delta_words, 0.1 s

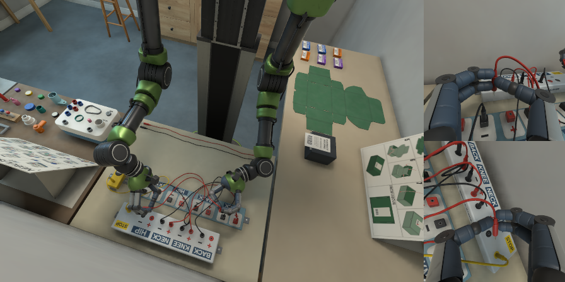R -170 698 143, 25 62 -74, -49 -58 -65, 3, tips 0 -9 129, 12 10 130, -12 11 131. L 68 686 141, -46 -2 -89, -89 6 45, 0, tips 0 8 126, 12 -8 130, -12 -9 130. Base. Camera 810, 5 85 52, 100 -6 0

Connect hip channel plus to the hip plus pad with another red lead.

R left 1 up 5 near 1 tipnear 7 cw 3 tipright 8 close 3t500508496i500496498m500493497 L right 0t500485488i500514490m500515490 B500500500
